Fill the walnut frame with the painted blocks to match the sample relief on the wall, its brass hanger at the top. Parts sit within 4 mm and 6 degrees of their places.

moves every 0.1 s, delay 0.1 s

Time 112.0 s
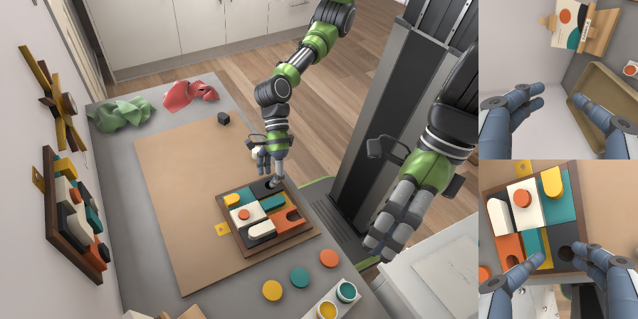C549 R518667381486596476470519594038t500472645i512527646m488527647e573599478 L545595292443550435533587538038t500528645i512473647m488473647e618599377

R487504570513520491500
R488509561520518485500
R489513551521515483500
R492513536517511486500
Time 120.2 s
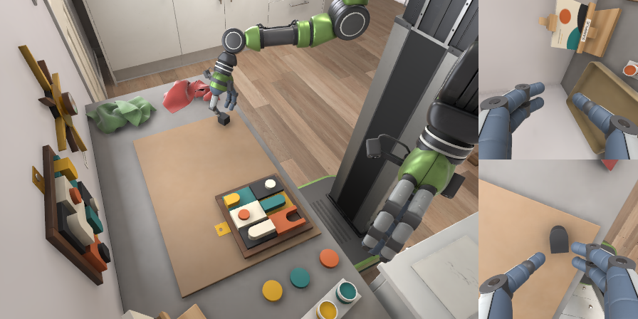C549 R484672458502600501565498576035t500473645i512526646m488526647e579599472 L545595292443550435533587538038t500528645i512473647m488473647e618599377

hold
R501500501
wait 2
R501501500t500498500i500502500m500501500
R501502500
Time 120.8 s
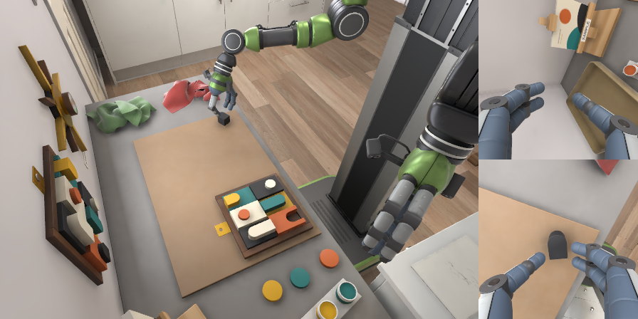C549 R483673458501600502565498576035t500473645i512526646m488526647e579599472 L545595292443550435533587538038t500528645i512473647m488473647e618599377

R501506500500501500500
R500509500
R500512500
R500512500
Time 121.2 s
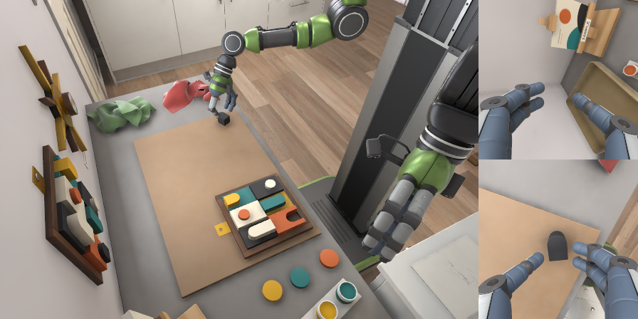C549 R483675458501600502566498575039t500472645i512527646m488527647e578599472 L545595292443550435533587538038t500528645i512473647m488473647e618599377

R501510501
R501506501
hold
hold
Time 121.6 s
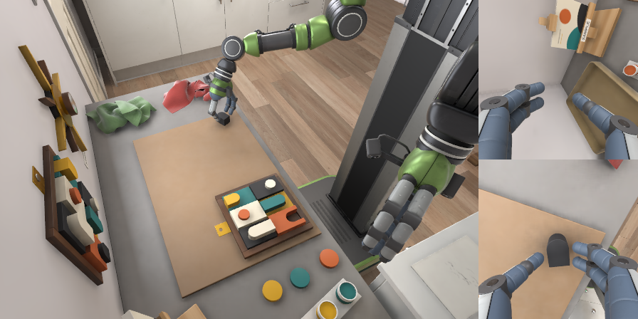C549 R483678458501600502566498575039t500472645i512528646m488527647e577599472 L545595292443550435533587538038t500528645i512473647m488473647e618599377

hold
R501500500t500503500i500497500m500496500
R501501500t500504500i500496500m500495500
Rm500495500
R501499500t500504500i500496500m500495500
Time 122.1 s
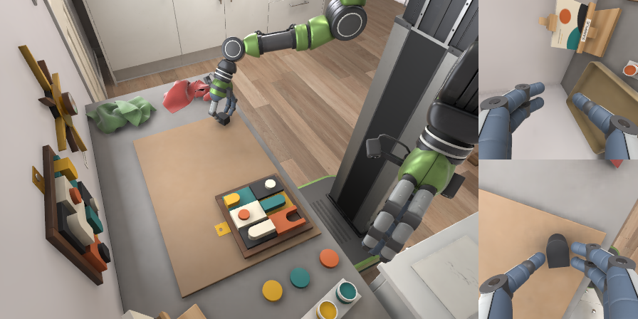C549 R483679458501600502566498575032t500475645i512524646m488523647e577599472 L545595292443550435533587538038t500528645i512473647m488473647e618599377

R502495498500499500500t500504500i500496500
R504490494500498500500t500504500
R509478483500494500500t500501500i500499500
R516466471500490500500t500505498i500497499m500495498
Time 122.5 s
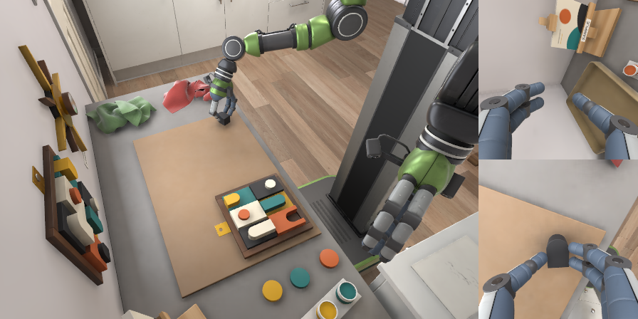C549 R484676456501600502564498577028t500477646i512522646m488521647e579599472 L545595292443550435533587538038t500528645i512473647m488473647e618599377

R524458456499486500500t500509497i500494498m500491497
R530458445499483500500t500510497i500493498
R533467437499480500500t500510497i500493498m500491497
R535479433499479500500i500493498
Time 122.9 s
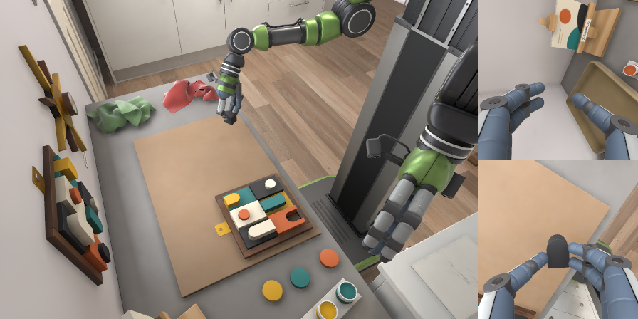C549 R493663439500600502549498587026t500478645i512521646m488521646e584598476 L545595292443550435533587538038t500528645i512473647m488473647e618599377

R536489432499478499500
R537496432499478499500
R536498432499478499500
R536500431499478500500
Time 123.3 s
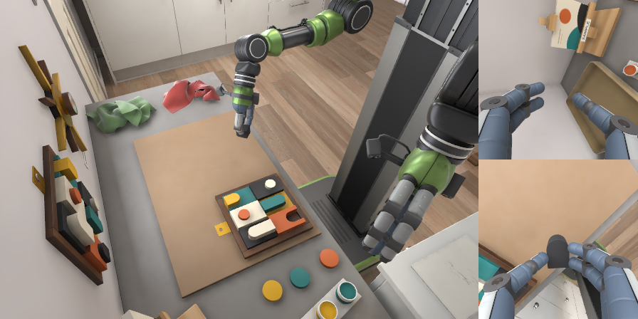C549 R504660417500600503526498597026t500478645i512521646m488521646e580598480 L545595292443550435533587538038t500528645i512473647m488473647e618599377

R536500431499478500500
R537500431499478500500
R536500431499478499500
R536500431499478499500
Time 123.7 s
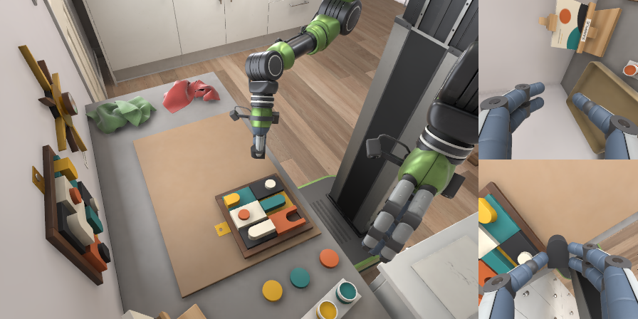C549 R516660394499600503501497600026t500478645i512521646m488521646e572599477 L545595292443550435533587538038t500528645i512473647m488473647e618599377

R536500431499478499500
R536501431499478499500
R535507433500478500500
R534514436500479500500
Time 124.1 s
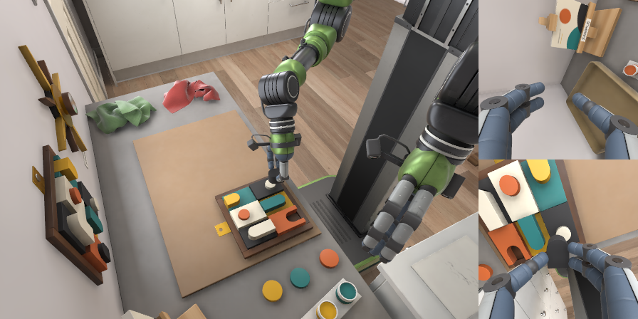C549 R527661371499600503476497597026t500478645i512521646m488521646e563599464 L545595292443550435533586538038t500528645i512473647m488473647e618599377

R529521446499483500500
R523524458499487499500
R514521473499492499500
R508515486499495499500t500494503i500503502m500505502
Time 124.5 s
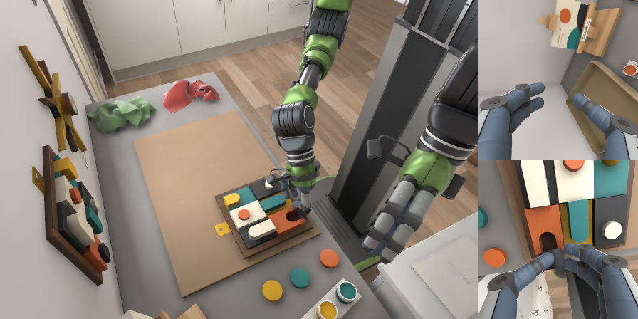C549 R535668356499600503460497592010t500487642i512515644m488513644e559596450 L545595292443550435533586538038t500528645i512473647m488473647e618599377

R503508495
hold
Rm500503501
hold
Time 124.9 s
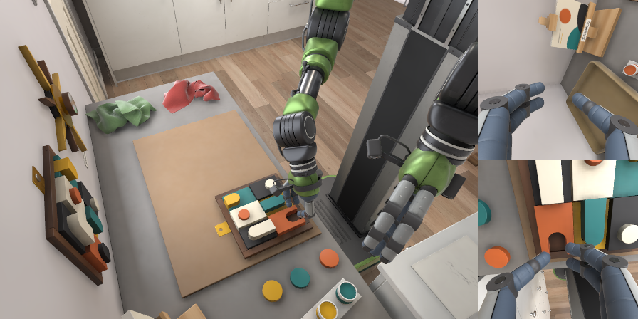C549 R536670354499600502458498591021t500480645i512519646m488518646e559596448 L545595292443550435533587538038t500528645i512473647m488473647e618599377

hold
hold
hold
hold
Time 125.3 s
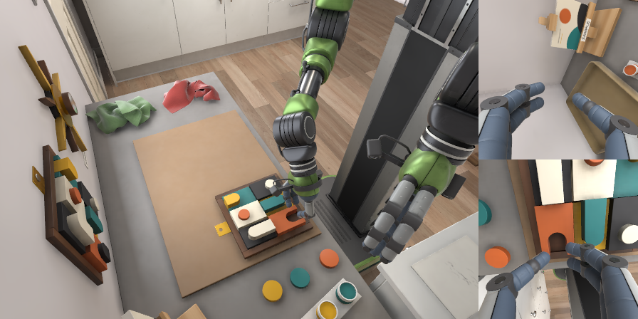C549 R536670354499600502458498591022t500480645i512519646m488519646e559596448 L545595292443550435533586538038t500528645i512473647m488473647e618599377

hold
hold
hold
hold
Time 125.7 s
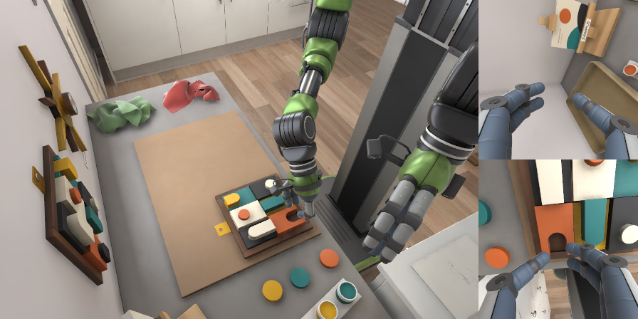C549 R536670354499600502458498591022t500480645i512519646m488519646e559596448 L545595292443550435533586538038t500528645i512473647m488473647e618599377

hold
hold
hold
R502496503500498500500
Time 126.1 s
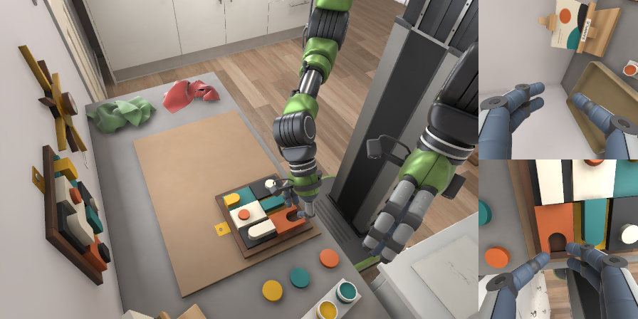C549 R536670354499600502458498591022t500480645i512519646m488519646e559596448 L545595292443550435533586538038t500528645i512473647m488473647e618599377

R503491506499496501500
R507479514497489503500
R510467523495481504500
R516458534493470507500
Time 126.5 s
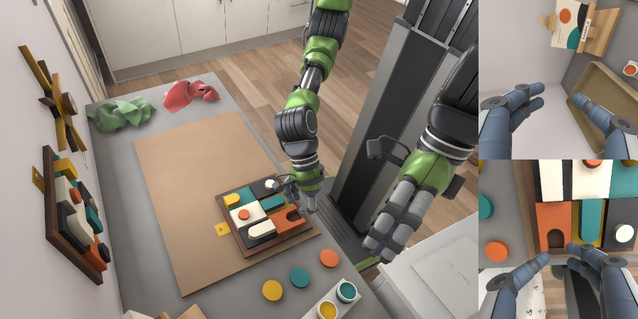C549 R537665357497600499449499586022t500480645i512519646m488519646e561597453 L545595292443550435533586538038t500528645i512473647m488473647e618599377

R519457543492463509500
R522466548493458512500
R523478550493455514500
R524489551494455516500
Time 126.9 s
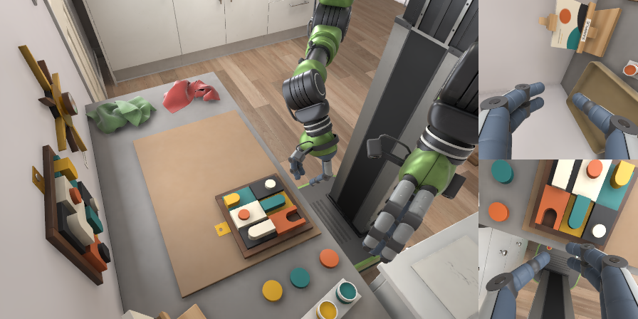C549 R544653372487598487417497556022t500480645i512519646m488519646e567599470 L545595292443550435533587538038t500528645i512473647m488473647e618599377

R524496551496455517500
R524499551497456519500
R523500551498457520500
R523500549499459521500
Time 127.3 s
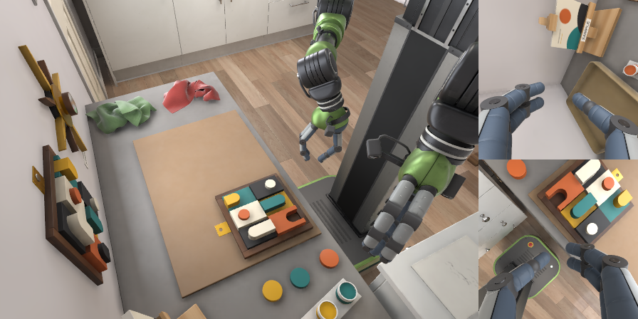C549 R551652388477593473403478509022t500480645i512519646m488519646e573598487 L545595292443550435533587538038t500528645i512473647m488473647e618599377

R521500546500462521500
R517500537501469518500
R513500528501477514500
R508500516501486508500
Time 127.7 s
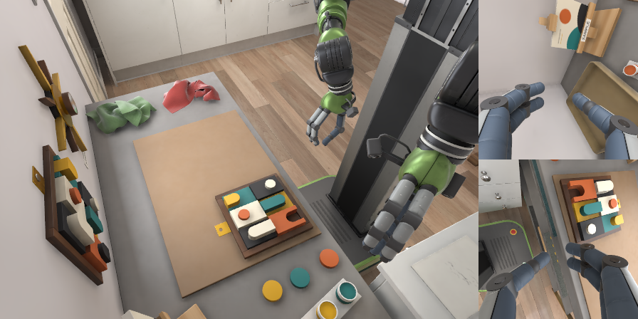C549 R557652401470588462413458473022t500480645i512519646m488519646e573594502 L545595293443550435533587538038t500528645i512473647m488473647e618599377

R504500508
hold
hold
hold
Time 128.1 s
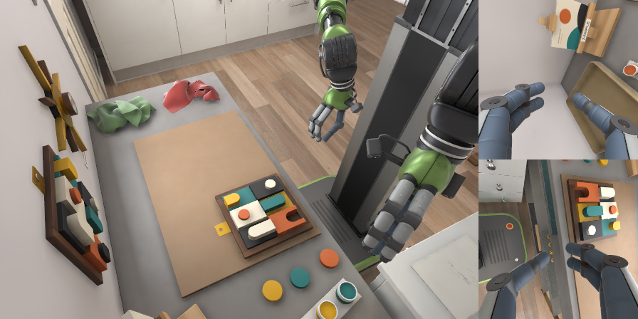C549 R558652403469587461416456468022t500480645i512519646m488519646e572593504 L545595292443550435533587538038t500528645i512473647m488473647e618599377

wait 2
B497500500
B490500500
B479500500
B468500500
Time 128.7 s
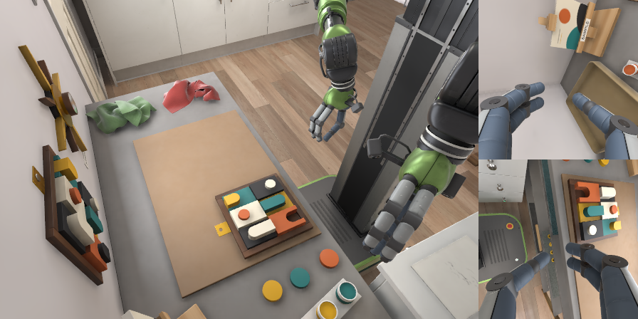C549 R559652403470587461416456468022t500480645i512519646m488519646e576593506 L547595293444550435533586538038t500528645i512473647m488473647e622599379

R505498503499500501500 B457500500
B449500500
B443500500
B438500500
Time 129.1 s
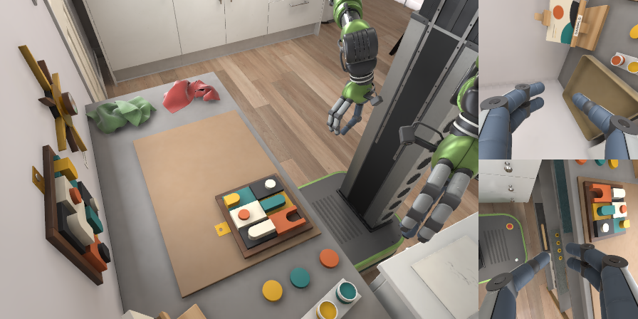C549 R578652412469587461416456468022t500480645i512519646m488519646e595593516 L566594302443550435533587538038t500528645i512473647m488473647e642599388

B435500500
B434500500
B436500500
B439500500
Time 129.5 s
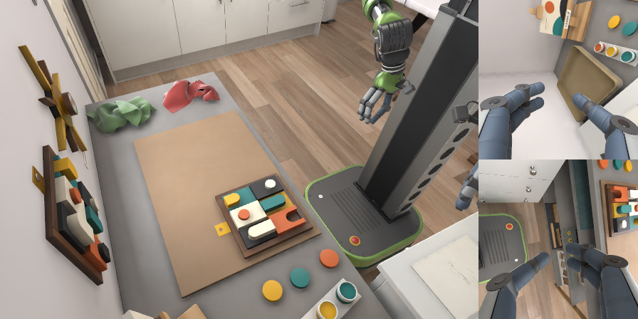C549 R604652424469587461416456468022t500480645i512519646m488519646e622593527 L592595314443550435533587538038t500528645i512473647m488473647e668599399

B443500500
B449500500
B458500499
B467500499
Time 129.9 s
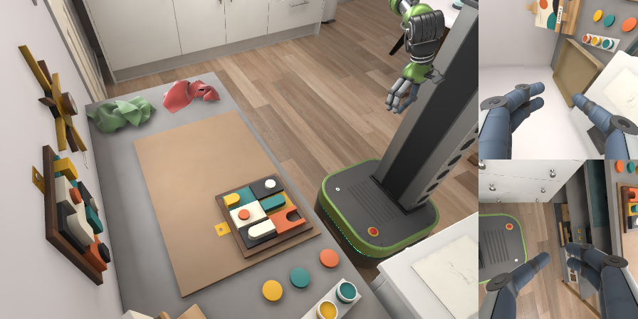C549 R627652434469586461416455468022t500480645i512519646m488519646e642593537 L614594324443550435533587538038t500528645i512473647m488473647e688599409

B478500500
B489500501
hold
hold
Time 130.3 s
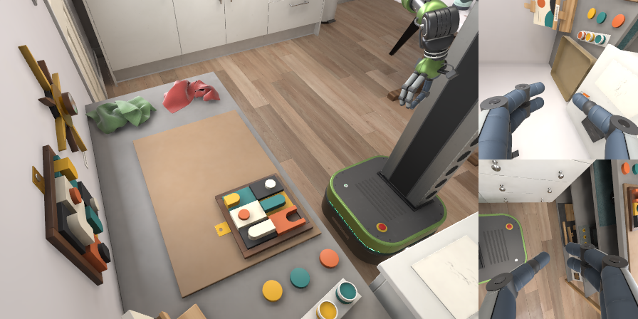C549 R634652438469586460416455468022t500480645i512519646m488519646e648593539 L622594328443550435532587538038t500528645i512473647m488473647e694599411

hold
hold
hold
hold
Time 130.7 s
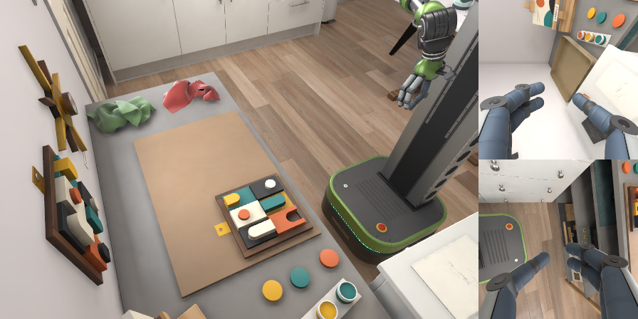C549 R633652437469587461416456468022t500480645i512519646m488519646e648593539 L620595327443550435533586538038t500528645i512473647m488473647e694599411

R498501501500500499500 L500499502
R492503502500501498500 L496500503500501500500
R479508505500503494500 L491500508500503500500
R466512509499505491500 L485500514500506500500
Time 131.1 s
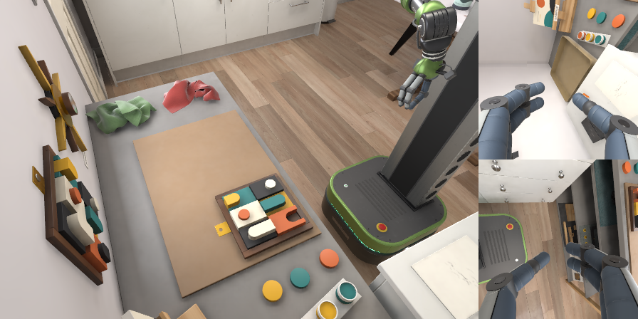C549 R632652438470587461415457469022t500480645i512519646m488519646e650593539 L620595328443550435533587538038t500528645i512473647m488473647e694599411

R453517514497507488500 L481499520500508500500
R446521520494509486500 L478499524500510500500
R442523525491511485500 L477499527500510500500
R441523530488512485500 L476500528500511500500
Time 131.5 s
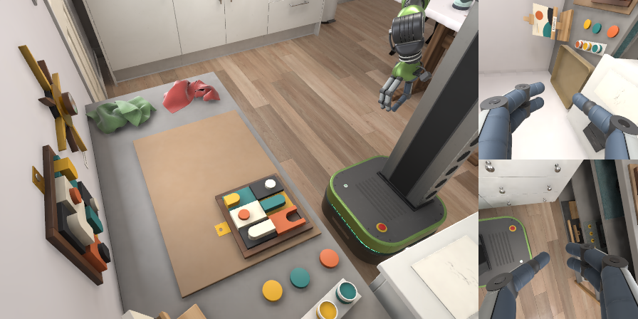C549 R617658442480589459408469477022t500480645i512519646m488519646e662594530 L614595334438550440536586535038t500528645i512473647m488473647e694599411

R442522534485514487500 L476500529500511500500
R443522540482515488500 L476500530500511500500
R445522545479517491500 L477499532500511500500
R447522551476519493500 L478499534500512501500
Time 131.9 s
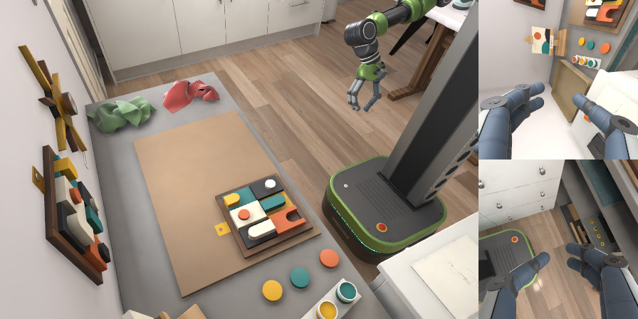C549 R598666453487583446402482496022t500480645i512519646m488519646e664597514 L605595344431550448540586530038t500528645i512473647m488473647e695599410

R449522556474521496500 L478499536500512501500
R452521561472524499500 L479499538500512500500
R455519565472526501500 L480499539500512500500
R459517568472528504500 L482499539500513500500
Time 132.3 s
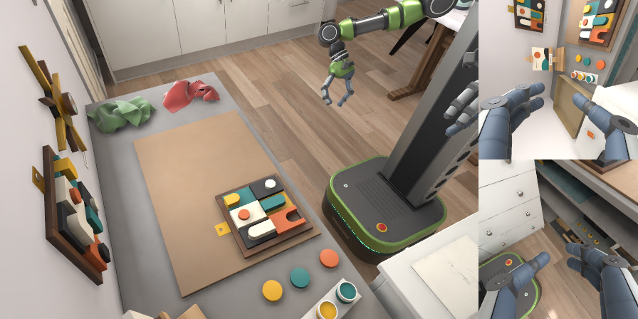C549 R581673471476564427403490524022t500480645i512519646m488519646e652599505 L598595356425550458544587524038t500528645i512473647m488473647e695599409

R464514567473529506500 L484500537500512500500
R471510561477528507500 L487500534500511500500
R478507551482525506500 L490500528501509500500
R485504535488518504500 L494499519
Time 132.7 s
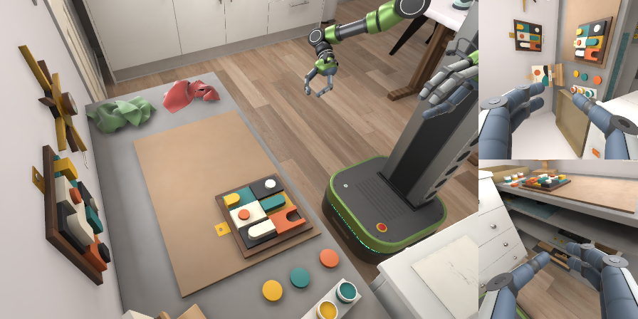C549 R568676492449539423416497555022t500480645i512519646m488519646e637599511 L592595368420550468547586518038t500528645i512473647m488473647e696599408

R492502520493511502500 L497499511500504501500
R497501509 L499499505500502501500
L501500502
hold
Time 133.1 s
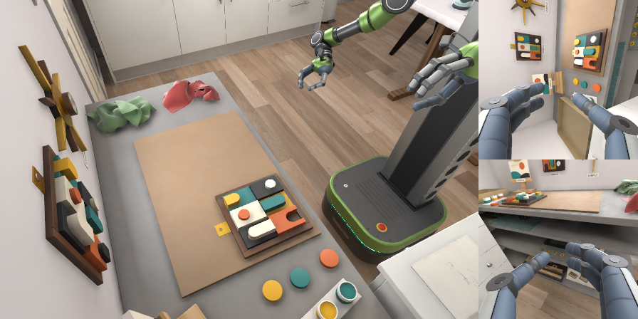C549 R565677499438531428424500565022t500480645i512519646m488519646e634598514 L590595372418550471547587516038t500528645i512473647m488473647e696599408

hold
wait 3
R501499499 L502499499
hold
hold
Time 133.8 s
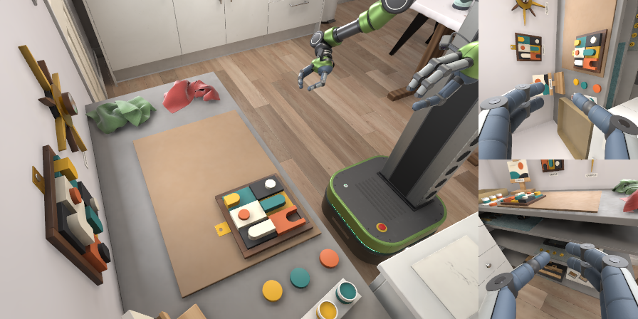C549 R565677499438531428424500565022t500480645i512519646m488519646e634598514 L590595372418550472547587516038t500528645i512473647m488473647e696599408

hold
hold
B501494500
L501500500 B501481500
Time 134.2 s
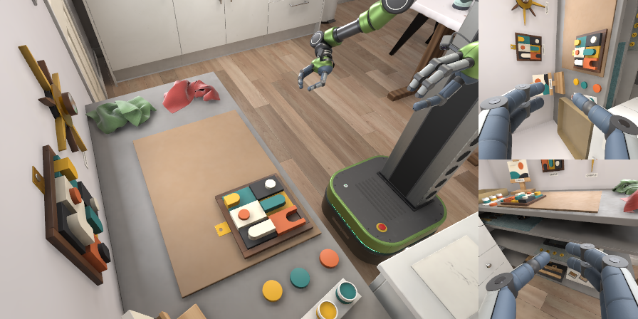C549 R564677499438531428424500565022t500480645i512519646m488519646e633598515 L590595372418550472547587517038t500528645i512473647m488473647e695599409

B500468500
R498502505 B500460500
R498502506 B500460500
B500469500
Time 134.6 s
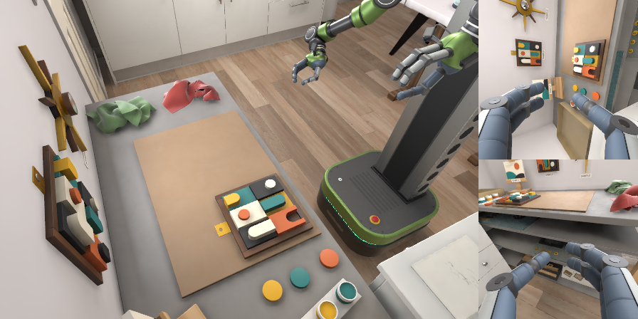C549 R557677514438531428424500565022t500480645i512519646m488519646e626598529 L583594387418550472547587516038t500528645i512473647m488473647e689599423

B500485499
L505501491501500500500
hold
hold
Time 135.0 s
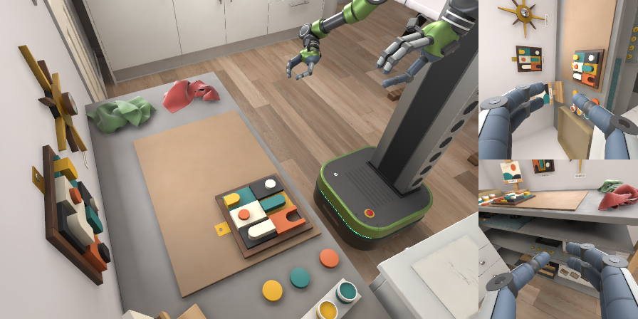C549 R556677517438531428424500565022t500480645i512519646m488519646e626599532 L582595390418550472547587517038t500528645i512473647m488473647e687599427

hold
hold
hold
hold
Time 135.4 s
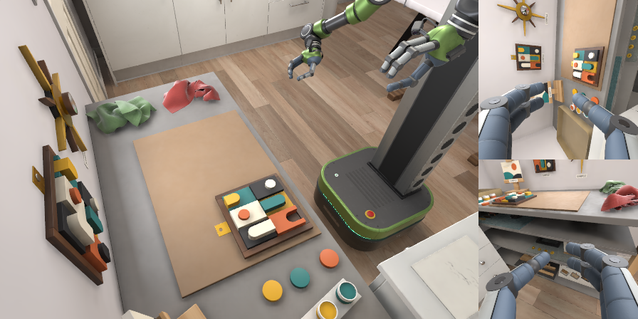C549 R556678517438531428424500565022t500480645i512519646m488519646e625598532 L581595390418550472548586516038t500528645i512473647m488473647e687599426

hold
hold
hold
hold
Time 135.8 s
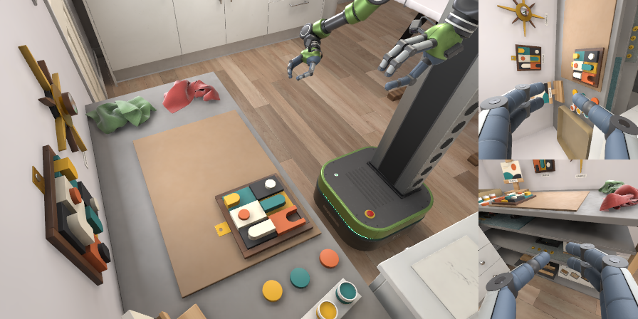C549 R556677517438531428424500565022t500480645i512519646m488519646e625598532 L582595390418550472547586516038t500528645i512473647m488473647e687599426

hold
hold
R501501501 L501501501
R501503500e500504500 L502503500e500504500
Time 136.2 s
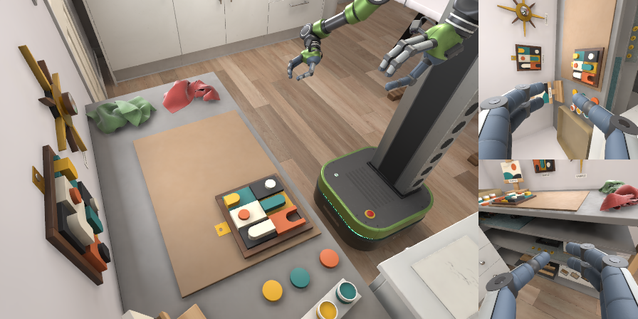C549 R556678517438531428424500565022t500480645i512519646m488519646e625598532 L581595390418550472547586516038t500528645i512473647m488473647e687599426

R501507499e500508500 L502507499e500508500
R501511499e501513499 L502511499e499513500
R501515500e501517499 L501515500e499517500
R501520500e501521499 L501520500e500521500
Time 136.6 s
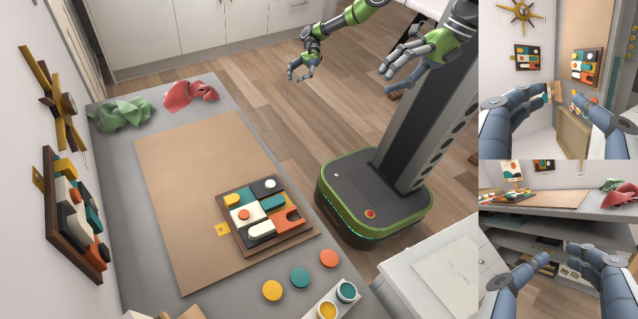C549 R556681517438531428424500565022t500480645i512519646m488519646e625602532 L582598390418550472547586516038t500528645i512473647m488473647e687602426

R501524500e500524500 L501524501e500524500
R501528500e498526502 L501528500e501526500
R501531500e495526504 L501531500e503527501
R501531500e495526504 L501532500e503527501
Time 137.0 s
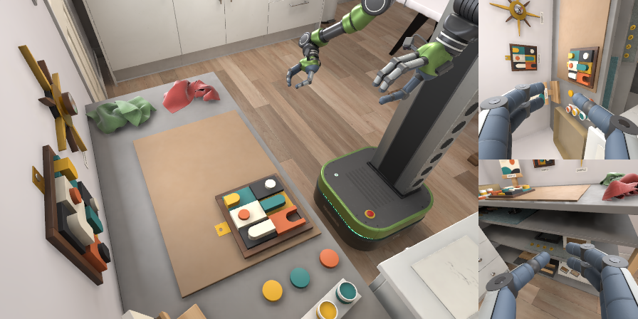C549 R556690517438531428424500565022t500480645i512519646m488519646e624610533 L581607390418550472547586516038t500528645i512473647m488473647e687611427

R501529500e497526502 L502529500e502527501
R501528501e498527501 L502528500e501527500
R501527500e500527500 L502526500e500527500
R501526500e500527500 L501526500e500527500
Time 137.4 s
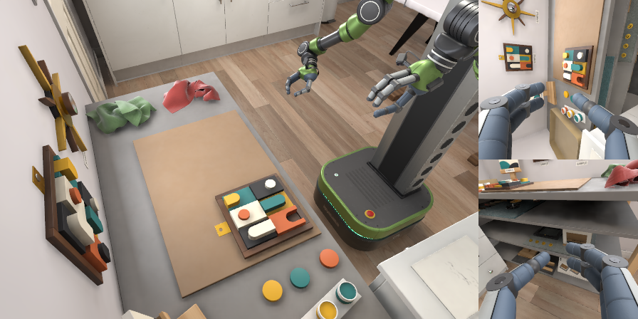C549 R556700517438531428424500565022t500480645i512519646m488519646e623619534 L582617390418550472547586516038t500528645i512473647m488473647e688620427

R501524500e501527499 L501525500e499527500
R501525500e501527500 L501526500e500527500
R501527500e500527500 L502527500e500527500
R501527500e500527500 L502526500e500527500
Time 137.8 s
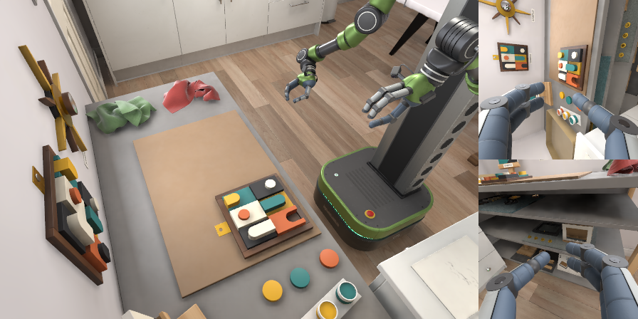C549 R556707517438531428424500565022t500480645i512519646m488519646e623625533 L581625390418550472547587516038t500528645i512473647m488473647e688626427

R501527500e499527501 L501527500e500527500
R500526500e500527500 L501526500e500527500
R500526500e501527500 L501526500e500527500
R501525500e501528499 L501525500e499527500
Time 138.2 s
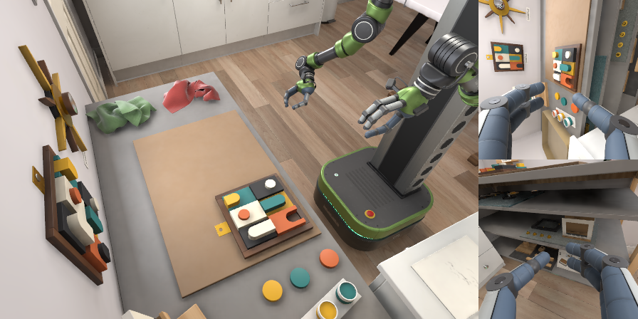C549 R556718517438531428424500565022t500480645i512519646m488519646e623637534 L582635390418550472547586516038t500528645i512473647m488473647e688637427

R501525500e502527499 L501525500e499527500
R501527500e500527500 L501527500e500527500
R501527500e500527500 L501527500e501527500
R501527500e500527500 L502527500e501527500
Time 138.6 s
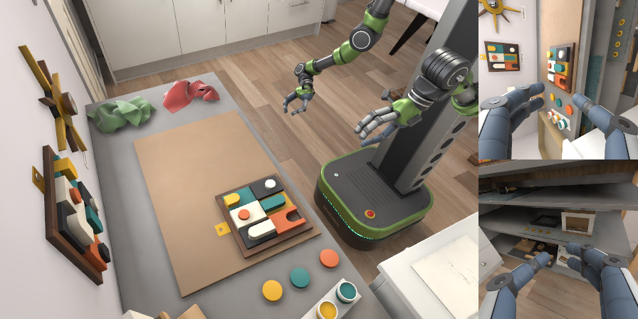C549 R556727517438531428424500565022t500480645i512519646m488519646e623646534 L582644390418550472547587516038t500528645i512473647m488473647e688646427

R501525500e501527499 L502526500e500527500
R501525500e501527499 L501526500e500527500
R501527500e499527501 L501527500e500527500
R500527500e499527501 L501527500e500527500
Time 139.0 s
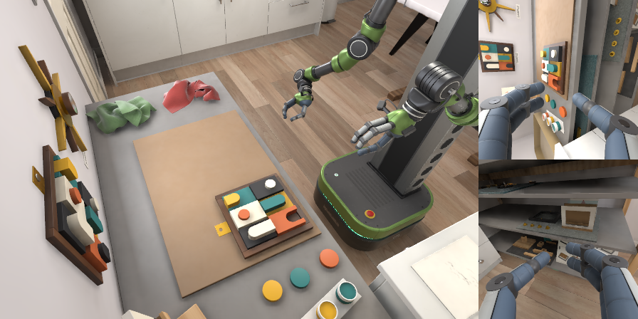C549 R556735517438531428424500565022t500480645i512519646m488519646e623654533 L582653390418550472547586516038t500528645i512473647m488473647e688655427

R500526500e500527500 L501526500e499527500
R500526500e500527500 L501526500e500527500
R501525500e501527499 L501525500e499527500
R501526500e500527500 L501526500e500527500
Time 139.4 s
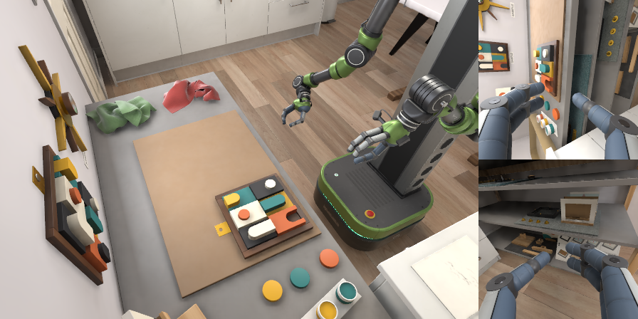C549 R556744517438531428424500565022t500480645i512519646m488519646e623663534 L582662390418550472547586516038t500528645i512473647m488473647e688664427

R501527500e500527500 L501527500e500527500
R501527500e500527500 L501527500e500527500
R501527500e500527500 L501527500e500527500
R501525500e501527500 L501526500e500527500
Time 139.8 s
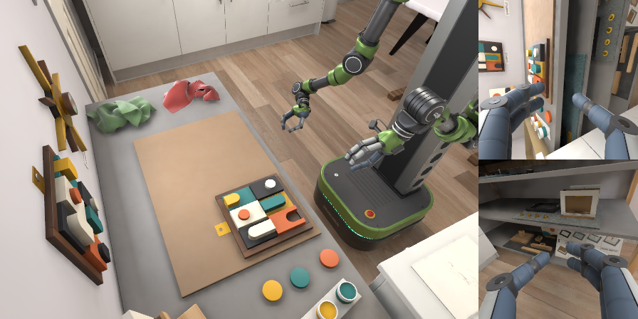C549 R556753517438531428424500565022t500480645i512519646m488519646e623672534 L582671390418550472547586516038t500528645i512473647m488473647e688673427

R501525500e501527499 L501525500e499527500
R500526500e500527500 L501526500e500527500
R500526500e500527500 L501526500e500527500
R500526500e500527500 L501526500e500527500
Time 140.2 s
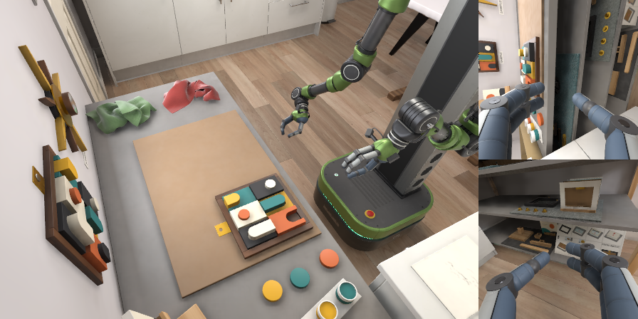C549 R556762517438531428424500565022t500480645i512519646m488519646e623681533 L582679390418550472547587516038t500528645i512473647m488473647e688682427

R501526500e500527500 L501526500e500527500
R501526500e500527500 L501526500e500527500
R501525500e502527499 L501525500e499527500
R501522500e504528497 L501522500e498527499
